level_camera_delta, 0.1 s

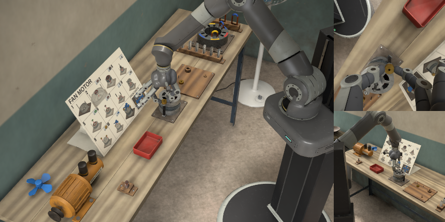R -20 1331 1513, 0 100 0, -99 0 -16, 20, tips 0 -23 175, 30 119 162, 0 21 178, -30 122 159. Base. Camera 1442, 0 68 73, 100 1 0

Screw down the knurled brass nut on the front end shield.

R500500500500554500484t500508496i500493506m500482493r500493506 B500500500
